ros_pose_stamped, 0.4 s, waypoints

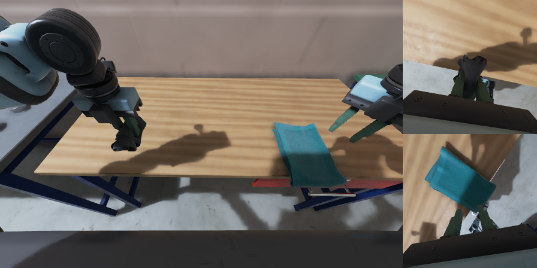R 419 -361 994, 0 1 -100, -74 -67 -1, 35. L 440 195 974, 1 -1 -100, -1 -100 1, 23. Base. Head 0 52. Camera 206 0 1255, 62 0 -78, 0 -100 0
right_pose: {position: {x: 0.4187, y: -0.3607, z: 0.9942}, orientation: {x: -0.914, y: 0.405, z: 0.000, w: 0.004}}
right_gripper: {position: 0.0354}
left_pose: {position: {x: 0.4402, y: 0.1947, z: 0.9738}, orientation: {x: 1.000, y: -0.007, z: 0.005, w: 0.003}}
left_gripper: {position: 0.0228}
base: {forward: 0.0000, left: 0.0000, turn_left: 0.000}
head: {pan: -0.001, tilt: 0.901}

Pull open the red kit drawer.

right_pose: {position: {x: 0.4184, y: -0.3607, z: 0.9942}, orientation: {x: -0.914, y: 0.405, z: 0.000, w: 0.004}}
left_pose: {position: {x: 0.4400, y: 0.1945, z: 0.9741}, orientation: {x: 1.000, y: -0.006, z: 0.005, w: 0.003}}
left_gripper: {position: 0.0134}
base: {forward: -0.0109, left: -0.0114, turn_left: 0.000}
